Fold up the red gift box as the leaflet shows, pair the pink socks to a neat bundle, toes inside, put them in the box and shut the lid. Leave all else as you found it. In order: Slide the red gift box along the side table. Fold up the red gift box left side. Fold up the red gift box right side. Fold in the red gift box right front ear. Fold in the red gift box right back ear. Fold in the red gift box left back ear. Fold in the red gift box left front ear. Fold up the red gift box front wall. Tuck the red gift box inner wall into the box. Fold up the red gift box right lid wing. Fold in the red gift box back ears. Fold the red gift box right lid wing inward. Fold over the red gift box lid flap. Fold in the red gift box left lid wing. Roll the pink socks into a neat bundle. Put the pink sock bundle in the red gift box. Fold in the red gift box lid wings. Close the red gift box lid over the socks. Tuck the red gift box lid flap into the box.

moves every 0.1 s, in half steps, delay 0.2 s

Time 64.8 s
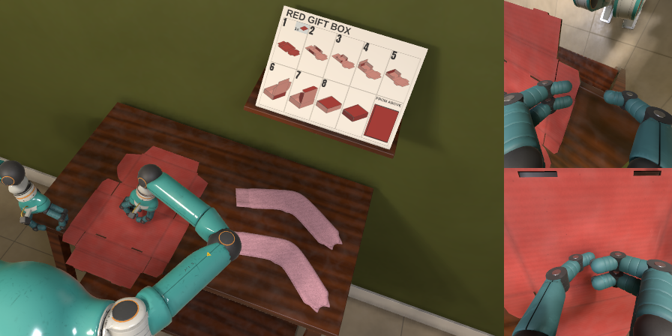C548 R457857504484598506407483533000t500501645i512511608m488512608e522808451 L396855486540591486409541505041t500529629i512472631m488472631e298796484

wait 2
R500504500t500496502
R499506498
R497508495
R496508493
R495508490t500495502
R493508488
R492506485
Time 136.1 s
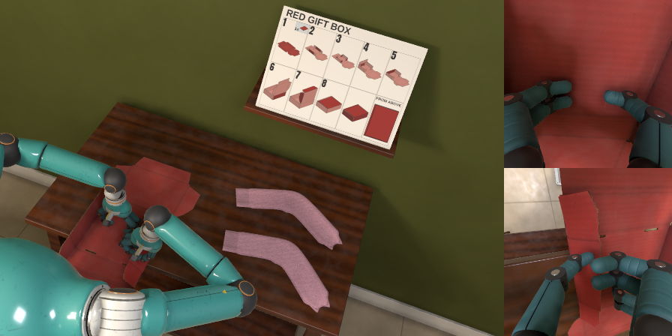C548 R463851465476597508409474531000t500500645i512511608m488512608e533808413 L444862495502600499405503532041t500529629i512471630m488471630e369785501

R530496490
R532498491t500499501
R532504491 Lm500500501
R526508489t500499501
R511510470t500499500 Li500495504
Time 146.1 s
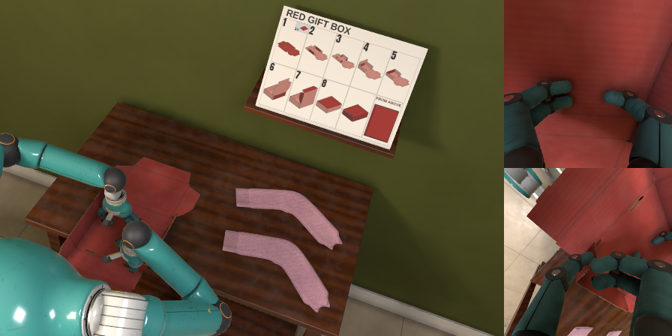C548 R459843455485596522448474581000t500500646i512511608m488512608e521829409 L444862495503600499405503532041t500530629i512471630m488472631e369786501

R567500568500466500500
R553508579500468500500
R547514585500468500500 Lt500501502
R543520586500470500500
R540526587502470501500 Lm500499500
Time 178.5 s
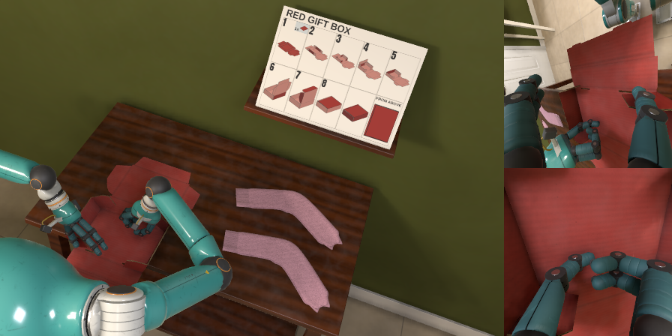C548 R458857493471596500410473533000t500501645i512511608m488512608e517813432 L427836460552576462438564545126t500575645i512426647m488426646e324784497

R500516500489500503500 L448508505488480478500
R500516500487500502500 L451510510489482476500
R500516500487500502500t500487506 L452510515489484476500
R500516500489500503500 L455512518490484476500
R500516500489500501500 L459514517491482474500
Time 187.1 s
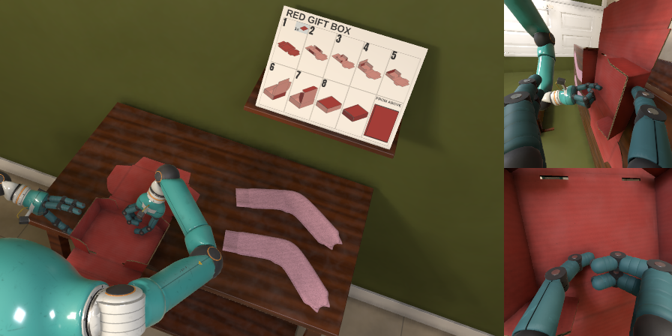C548 R458857494464591478412474540000t500501645i512511608m488512608e511811439 L414834482593528475473596507126t500575646i512426647m488426646e292802468

L483502507
hold
L497502503
hold
hold
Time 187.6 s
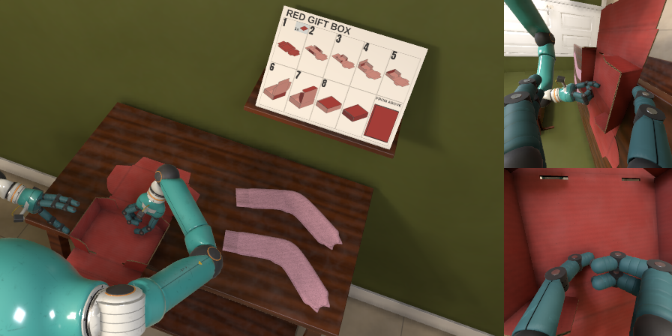C548 R458857494464591478412474540000t500501645i512511608m488512608e511811439 L410834483593528475473596508126t500576646i512426647m488426646e290801466

L497502495501500498500t500495500i500504500m500505500
L495504490501500496500t500487500i500512500m500512500
L491508483502498494500m500512500
L486510477504498493500t500491499i500510499m500511500
L485512474504500493500t500493499i500508499m500504500
L487514475504500493500t500494500i500504500m500505500
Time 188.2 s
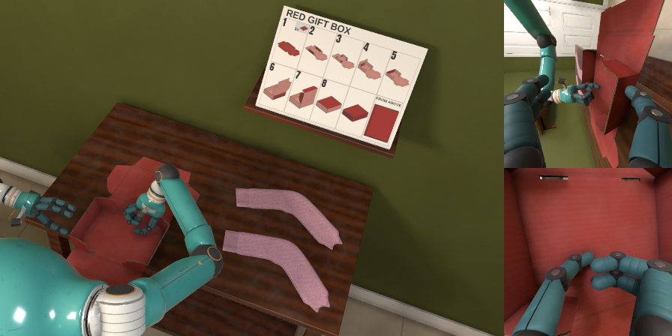C548 R458857494464591478412474540000t500501645i512511608m488512608e511811439 L408835480594526477475597509109t500564646i512437647m488438647e288802463

L486516477505498491500t500499500i500501500m500501500
L486518477505498491500t500496502i500507501m500509501e488520463
L488520478503498490500t500501500i500502500m500502500e492522464
L489522480503498489500t500495500i500505500m500505500
L489526482505500489500t500481499i500514500m500514500
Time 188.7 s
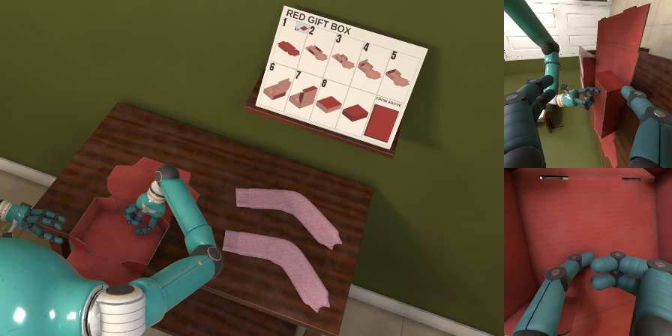C548 R458857494464591478412474540000t500501645i512511608m488512608e511811439 L404839473596520479483598513096t500558647i512445647m488445647e284807453

L491528483505500489500t500497500i500502500m500502500
L492528485503500489500t500504499i500495499m500496499
L494528486503500489500i500491499m500491499
L493530488503500489500
L495532490503500489500i500498500
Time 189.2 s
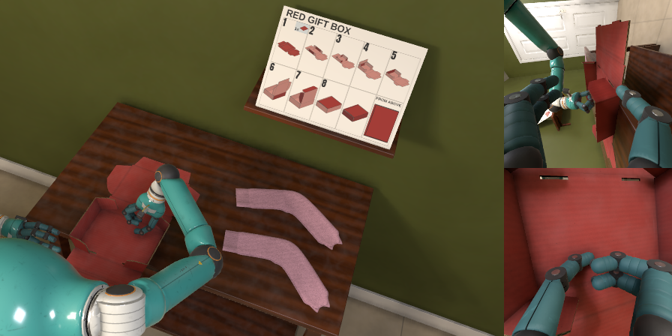C548 R458857494464591478412474540000t500501645i512511608m488512608e511811439 L402845468598510481493598517088t500553646i512448647m488449647e284816442

L498532493503500489500m500499500
L502530494506500487500e520534477
L511528493506500487500e522534482
Rt500482507 L520522489503500489500e525532487
L526514489503500490500
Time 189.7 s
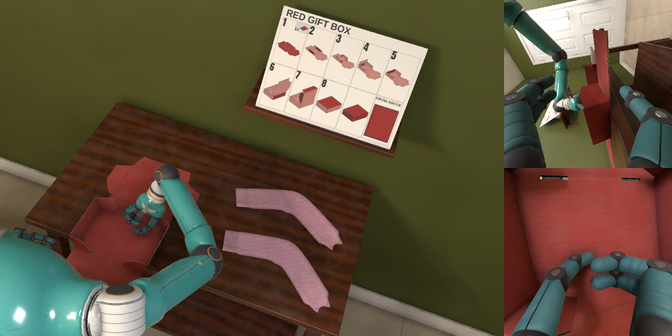C548 R458857494464591478412474540000t500501645i512511608m488512608e511811439 L401853466598500481505598522094t500556645i512445646m488445646e289826433

L528508490504500493500
L531506488502500494500
Rt500483507 L530502490501498496500
R501522496 L530502492501498496500
L530500492501500496500
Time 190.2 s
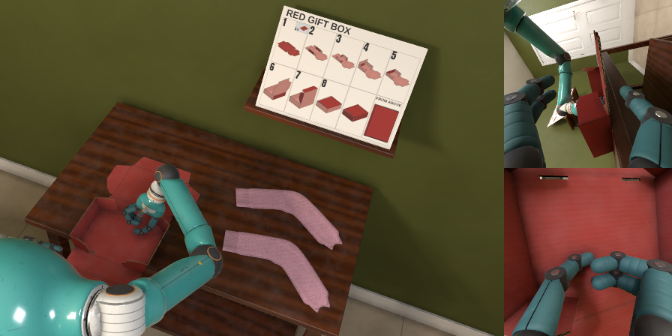C548 R458857494464591478412474540000t500501645i512511608m488512608e511811439 L408856462598492481512596524094t500556645i512445646m488445646e295834430

L526494491503500497500
L519486491506498495500
Rt500483508 L511478493507496496500e498500493
L504474493509496497500e492494493
L502472494514494496500e490494491
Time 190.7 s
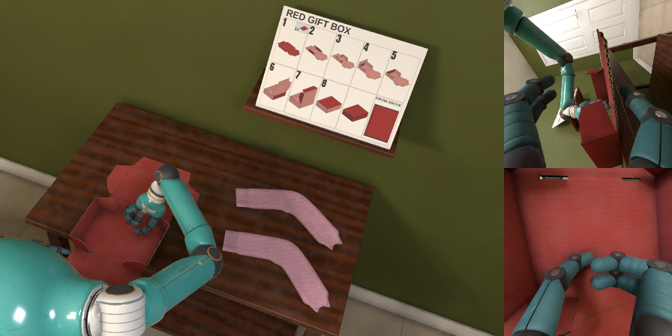C548 R458857494464591478412474540000t500501644i512511608m488512608e511811439 L415853460598489483516595528094t500556645i512445646m488445646e299838428

L502470499518492497500e494496486
Rt500482508 L505472504520492496500e498500485
L507474511519490493500e504506487
L509482511514490494500t500496501e508508488
L509488511511492497500
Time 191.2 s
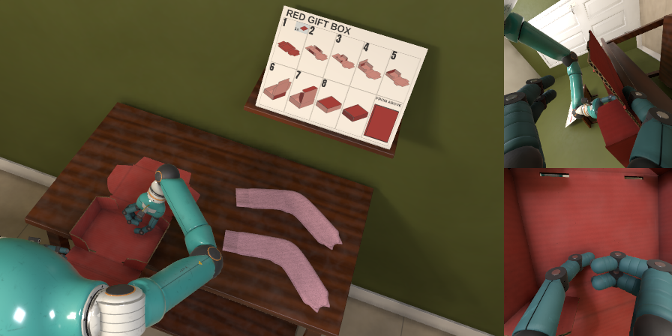C548 R458857494464591478412474540000t500501644i512511608m488512608e511811439 L415846459598488487516589542098t500560645i512445646m488445646e297836425

Lt500495501
R498526493t500480508 Lt500495501
L505496506503500497500t500495501
R498524493 Lt500495501
Rt500479509 Lt500495501
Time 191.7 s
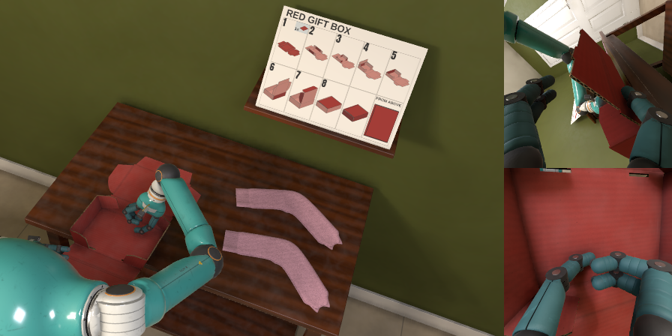C548 R458857494464591479412474540000t500502644i512511608m488512608e511811439 L416844460599488491515587548096t500558645i512445646m488445646e297837424

L503498505
L501500502
L500500500501502498500
Rt500479509 L499500498501504498500
Rt500478509 L495500494501506498500
R500524494 L496498493498504499500
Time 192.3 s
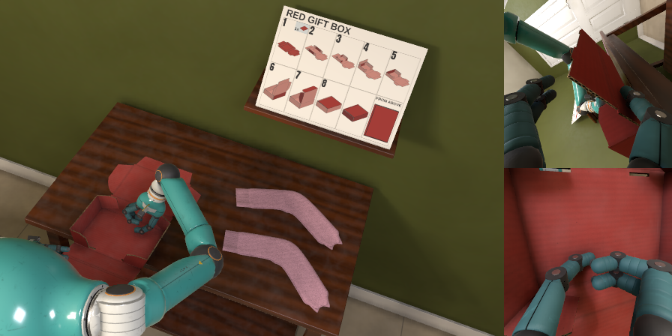C548 R458857494464591479412474540000t500502644i512511608m488512608e511811439 L416845460599487491516586548095t500557646i512445646m488445646e298837423

L497496491t500494500
L498492491498502499500t500493500
L501490496
Rt500478509 L502488501t500492501
L503488505t500492501
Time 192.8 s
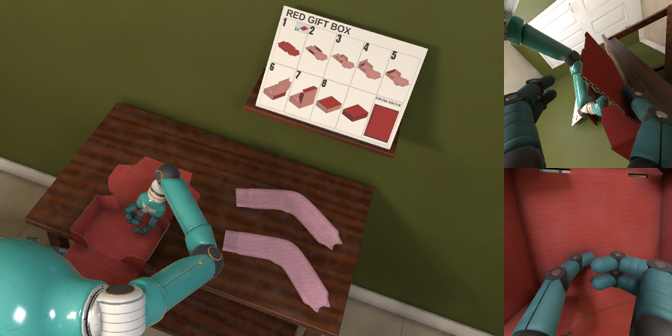C548 R458857494464591478412474540000t500502644i512511608m488512608e511811439 L415844458598487488517587546097t500559645i512445646m488445646e297836423

Rt500477509 L503488509
L505490512t500492501
R500524494 L505490512500498500500t500492501
L505492512501498498500
L507492512501498498500
